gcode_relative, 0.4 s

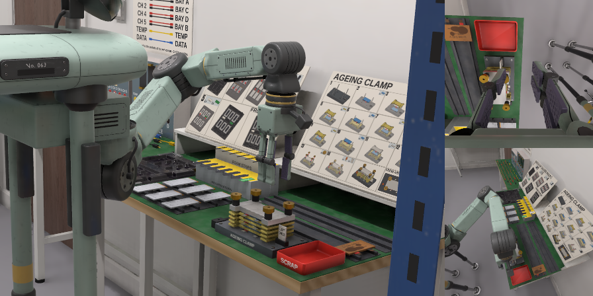R 526 -207 1006, 0 0 -100, -100 1 0, 44. Base. Camera -547 -1298 1424, 63 74 -23, 77 -64 4

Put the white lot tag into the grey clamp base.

M2
